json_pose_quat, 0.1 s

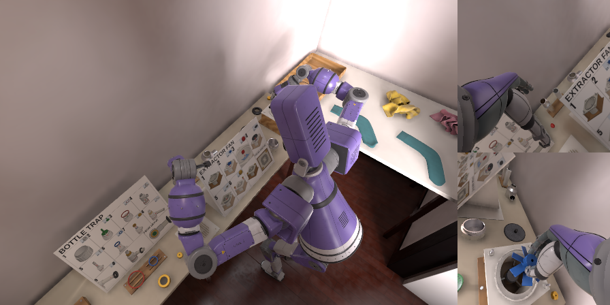R 466 -426 1012, 0 0 -100, 70 72 0, 24, tips 15 25 124, 24 65 125, 6 64 125, -10 43 56. L 446 300 1182, 0 0 -100, -95 30 0, 96, tips 15 12 123, 21 -106 124, 4 -106 125, -13 -107 122. Base. Camera -52 567 2097, 39 -42 -82, -75 -66 -2
{"right": {"position": [0.466, -0.426, 1.012], "rotation": [0.000, 0.376, 0.927, -0.001], "gripper": 0.024, "thumb": [0.015, 0.025, 0.124], "index": [0.024, 0.065, 0.125], "middle": [0.006, 0.064, 0.125], "ring": [-0.010, 0.043, 0.056]}, "left": {"position": [0.446, 0.300, 1.182], "rotation": [0.000, 0.593, -0.805, -0.001], "gripper": 0.096, "thumb": [0.015, 0.012, 0.123], "index": [0.021, -0.106, 0.124], "middle": [0.004, -0.106, 0.125], "ring": [-0.013, -0.107, 0.122]}, "base": [0.000, 0.000, 0.000]}

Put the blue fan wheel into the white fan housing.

{"right": {"position": [0.460, -0.432, 0.995], "rotation": [-0.002, 0.380, 0.925, -0.002], "gripper": 0.009, "thumb": [0.016, 0.035, 0.122], "index": [0.023, 0.060, 0.124], "middle": [0.006, 0.060, 0.123]}}
